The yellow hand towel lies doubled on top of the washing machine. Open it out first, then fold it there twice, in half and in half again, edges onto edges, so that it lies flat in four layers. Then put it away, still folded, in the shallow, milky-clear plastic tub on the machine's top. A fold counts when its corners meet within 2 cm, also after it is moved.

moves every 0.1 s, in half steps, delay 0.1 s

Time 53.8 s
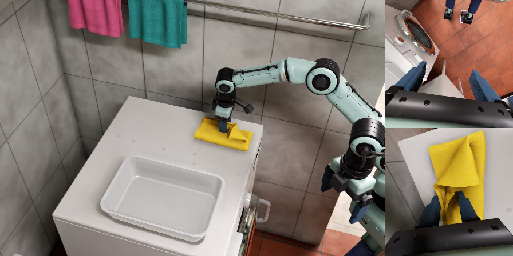C544 R529781541504599511468512406040e596703513 L589724413500600500546500411094e660677390

R509438511
R503448506
R501472501
hold
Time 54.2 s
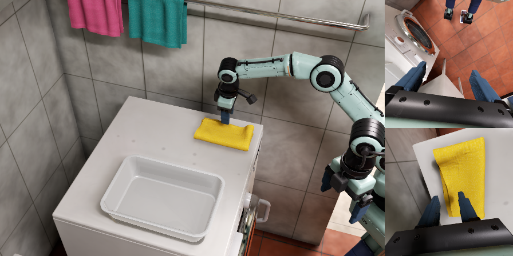C544 R530772543504599511468512406040e598700513 L589724413500600500546500411094e660677390

hold
hold
R498502490499500510507
R498504479498500523513
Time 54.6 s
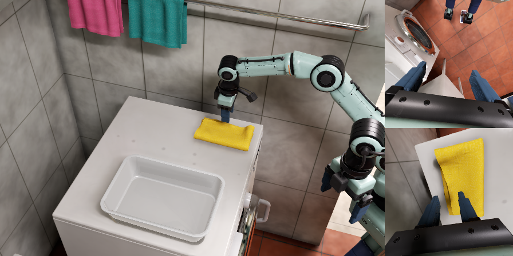C544 R530772543504599511468512406040e598700513 L589724413500600500546500411094e660677390

R499504472499500531500
R500502470497498533507
R497502470497498533500
R496502472497498533500
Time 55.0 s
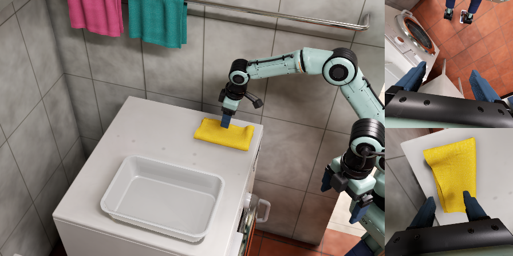C544 R530773537484598510467504406060e607691511 L589724413500600500546500411094e660677390

R496502480498498523500
hold
hold
hold
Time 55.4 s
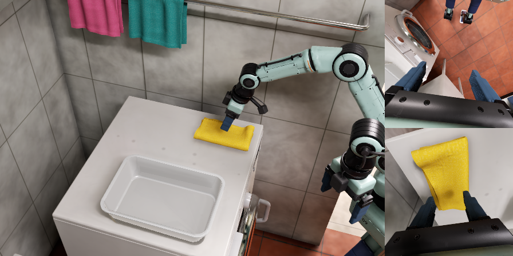C544 R529773535474596509467500406060e610687509 L590724413500600500546500411094e660677390

hold
hold
R497528500
R494552500
R494566500
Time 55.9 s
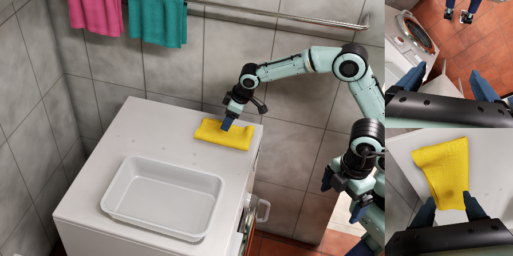C544 R529775535474596509467500405060e609689510 L590724413500600500546500411094e660677390

R496558502
R497548500
R500540500
R500528500
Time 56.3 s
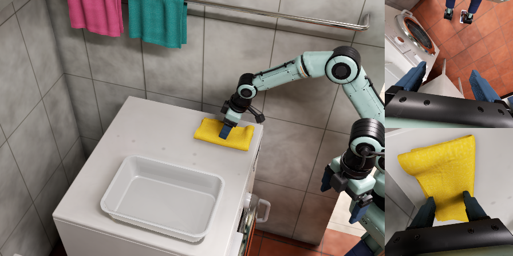C544 R528784535474596509467500405060e606692511 L589724413500600500546500411094e660677390

hold
hold
R500508500500500500490
R500508500500500500490
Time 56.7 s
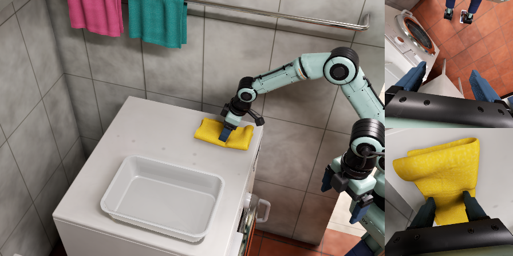C544 R528787535474596509467500405060e606692512 L590724413500600500546500411094e660677390

R500508500500500500490
R501508501501500499496
hold
hold
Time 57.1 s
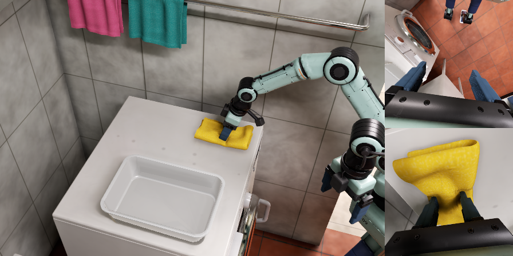C544 R528787535473596509468500405047e606692512 L590724413500600500546500411094e660677390

R501508501499500499500
R501506501499500499490
R501506501499500499490
R501506501500500500497
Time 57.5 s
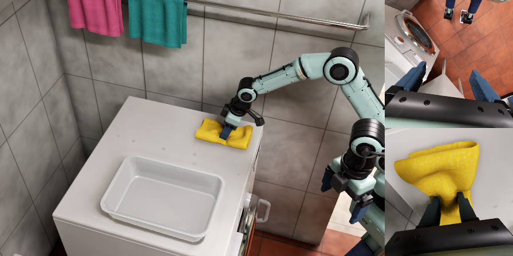C544 R528787535474596509468500405037e606692512 L590724413500600500546500411094e660677390

hold
hold
hold
R501506501500500497490
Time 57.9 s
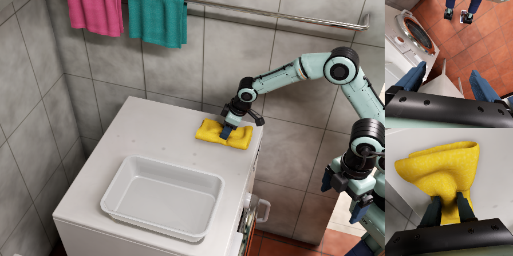C544 R528787535473596509468500405035e606692512 L590724413500600500546500411094e660677390

R501506501500500497490
R500506500500500497494
R500506500500500500500
hold
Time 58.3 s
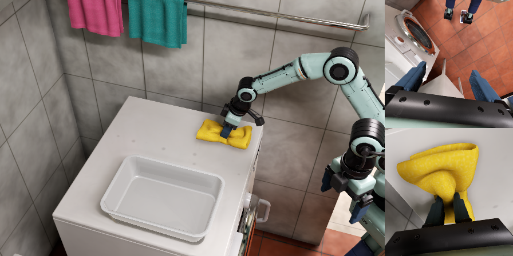C544 R528787535474596509468500405023e605692512 L590724413500600500546500411094e660677390

R501506501500500500490
R501506501500500500490
R501504501499500499491
R501504501499500499491
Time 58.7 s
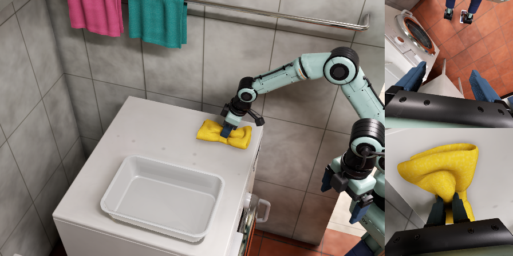C544 R528787535473596509468500405019e606692512 L590724413500600500546500411094e660677390

R500504500500500497491
R500504500501500499491
R500504500501500499491
hold
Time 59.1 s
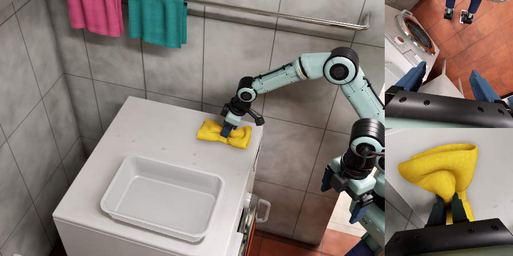C544 R528786535474596509468500405017e606692512 L590724413500600500546500411094e660677390

hold
R497458492499500501500
R492412482
R488370475499500504500
R486362471
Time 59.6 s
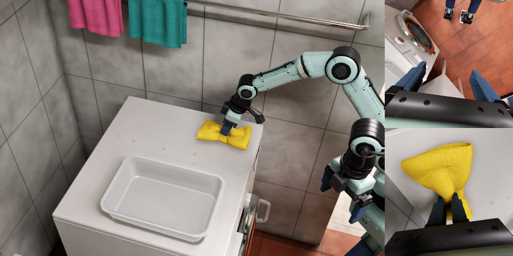C544 R527778533473596508468499405017e609688509 L589724413500600500546500411094e660677390

R484362467499498504500
R478370458
R469394433496498504500
R456422408497498506500
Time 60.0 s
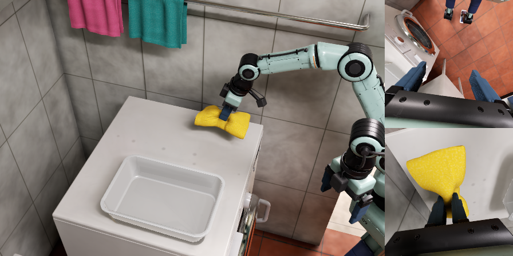C544 R525757528471595507468498405017e613685506 L589724413500600500546500411094e660677390

R447458389496498507500
R441480378496498507500
R439496374496498507500
R436500371496498507500e453528484
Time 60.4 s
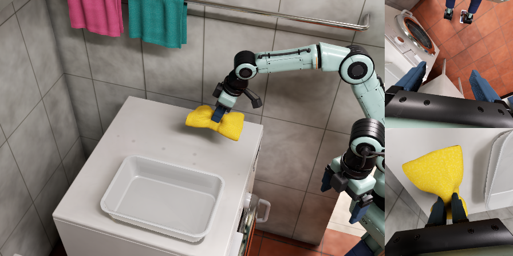C544 R515747508467594505469494405016e608686502 L589724413500600500546500411094e660677390

R436500371496498510500e449532478
R438500372495498509500
R439500371495498509500
R439502371495498509500
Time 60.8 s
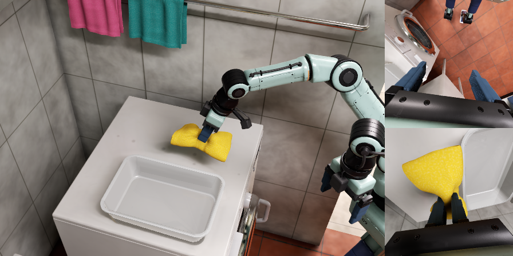C544 R504747486463593502470490405016e599692497 L589724413500600500546500411094e660678390

R439510374496498510500
R441526381496498510500
R452554402
R464582427
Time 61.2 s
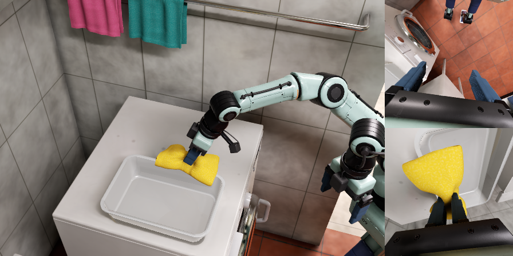C544 R495748467459591500472487405016e591699489 L589724413500600500546500411094e660678390

R474604454
R478612471
R471602490
R462586503
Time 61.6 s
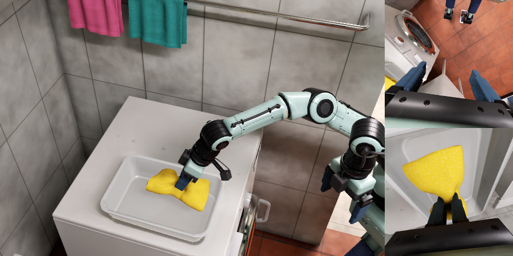C544 R489767456458591500472486405016e583709483 L589724413500600500546500411094e660678390

R452572513
R453564516
R465546511
R483524504
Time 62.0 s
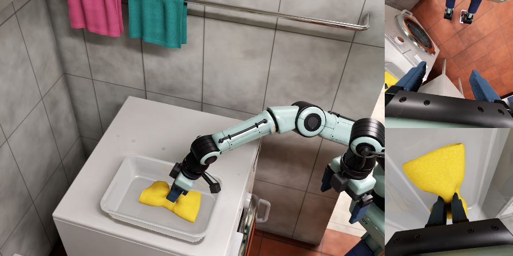C544 R481780458458591499472486405016e577721480 L589724413500600500546500411094e660678390

R501508499
R515508495
R521510495
R521510495
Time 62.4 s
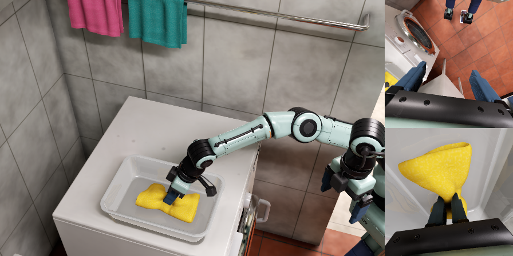C544 R482782458457590499472486405016e578719481 L589724413500600500546500411094e660678390

R514506497
R508504497
hold
hold
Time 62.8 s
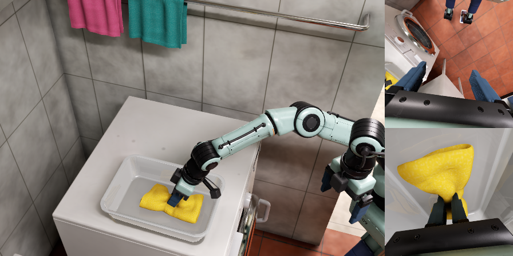C544 R484783457457590500472486405016e579717482 L589724413500600500546500411094e660678390

hold
hold
R500504500500500500517
R500508500500500500534e496508507
R500510500e496508507
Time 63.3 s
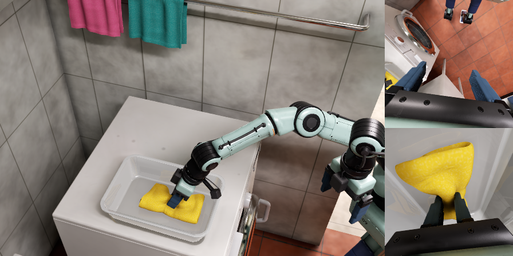C544 R484783457457590500472486405041e579717482 L589724413500600500546500411094e660678390

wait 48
R500500500500500500516
hold
hold
hold
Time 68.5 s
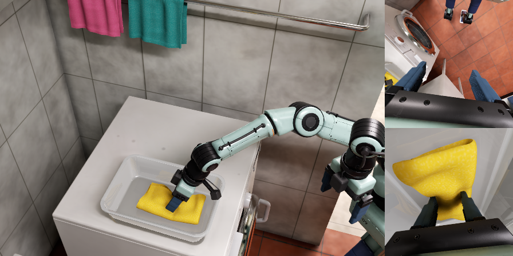C544 R484784457457590500472486405050e578718482 L589724413500600500546500411094e660678390

hold
hold
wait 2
R500494500
R500458500499500501500
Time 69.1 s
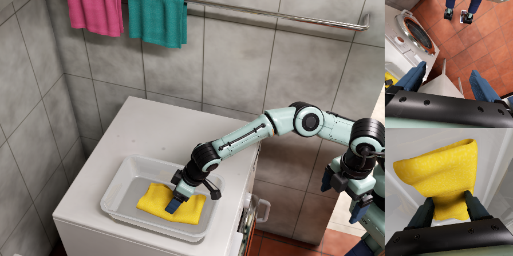C544 R484784457457590500472486405066e578718482 L589724413500600500546500411094e660678390

R500418500499500504500
R500386500
R503378500499500504503
R520384502499500499500
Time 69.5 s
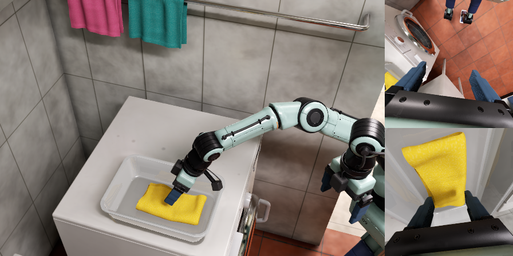C544 R484768457455590499472485405069e581712482 L590724413500600500546500411094e660678390

R540392504500500492509
R570408510500502479500
R591424513500502467508
R607436514500502462500
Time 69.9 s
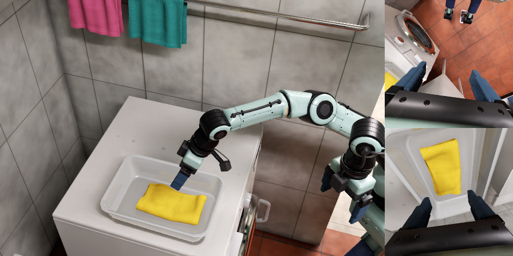C544 R492752458462592499471487405086e584706482 L589724413500600500546500411094e660678390

R614440515500502459508
R615440516500502459500
R611444515500504462500
R577462511500502473500
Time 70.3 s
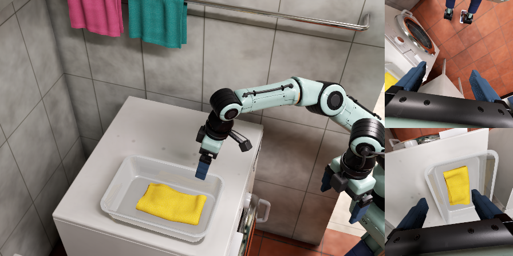C544 R513740461486599499467494406094e591698484 L589724413500600500546500411094e660678390

R541482505501502484500
hold
hold
hold
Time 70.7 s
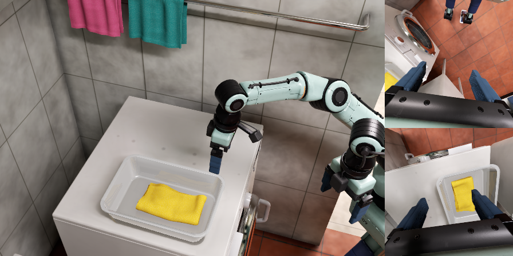C544 R519738462493600499466497406094e592697485 L589724413500600500546500411094e660678390

hold
hold
hold
hold
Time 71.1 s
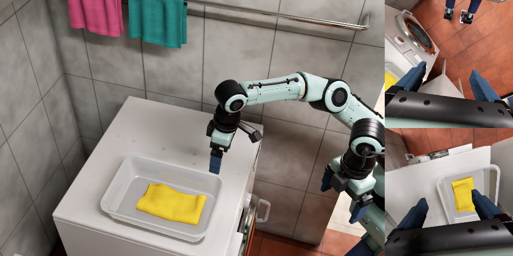C544 R519738462493600499466497406094e592697485 L589724413500600500546500411094e660678390

hold
hold
hold
hold
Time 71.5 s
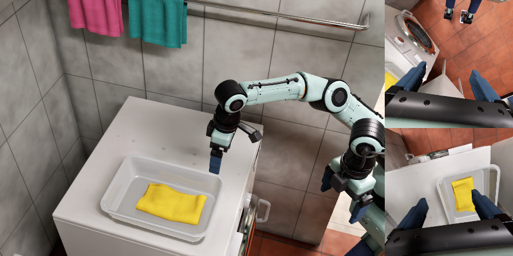C544 R519738462493600499466497406094e592697485 L589724413500600500546500411094e660678390

done
